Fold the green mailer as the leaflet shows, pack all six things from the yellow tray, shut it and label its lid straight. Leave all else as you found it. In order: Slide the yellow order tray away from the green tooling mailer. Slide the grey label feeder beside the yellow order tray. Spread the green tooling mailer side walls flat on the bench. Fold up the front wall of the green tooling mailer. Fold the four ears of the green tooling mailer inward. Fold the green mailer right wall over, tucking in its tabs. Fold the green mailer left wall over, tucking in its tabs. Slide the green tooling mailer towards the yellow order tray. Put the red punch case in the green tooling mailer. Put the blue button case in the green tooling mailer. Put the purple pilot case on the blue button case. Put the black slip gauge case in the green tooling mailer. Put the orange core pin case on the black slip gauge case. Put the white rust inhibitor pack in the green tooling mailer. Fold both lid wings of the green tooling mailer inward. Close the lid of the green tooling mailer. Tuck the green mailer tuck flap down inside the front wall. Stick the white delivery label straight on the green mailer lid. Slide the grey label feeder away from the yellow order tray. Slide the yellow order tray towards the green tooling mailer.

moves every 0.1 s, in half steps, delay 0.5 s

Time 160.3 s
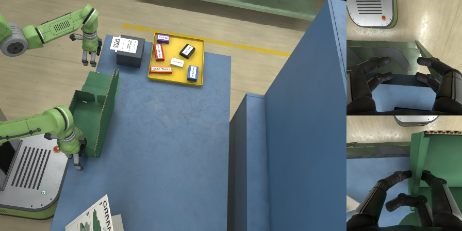C558 R451797382517599499512499599003t519510638i518529650m482478596r482443647e366753374 L446817509501600493512507599048t519532631i518468631m482468631r482532631e381752473

L503444472500502500500
L511422475
L526414472498504501500
L538416464498504501500
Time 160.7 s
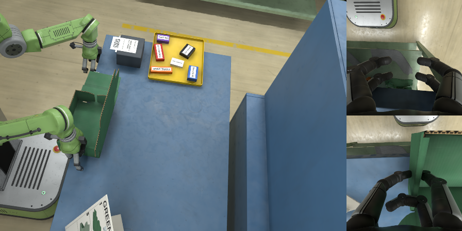C558 R451797382517599499512499599003t519510638i518529650m482478596r482443647e366753374 L446825505501600493512507599048t519532631i518468631m482468631r482532631e380753472

L550424454498504501500
L554432446
L550438437503502501500
L539444428
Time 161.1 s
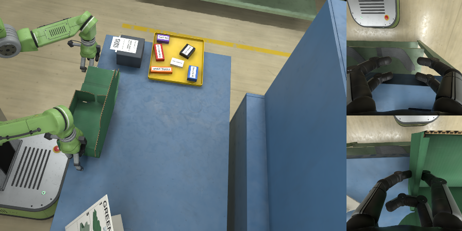C558 R451797382517599499512499599003t519510638i518529650m482478597r482443647e366753374 L447813499501600494513506599048t519532631i518468631m482469631r482532631e376752471

L527450417504500499500
L517458414506500498500
L509472425506500500500
L504484444504500501500
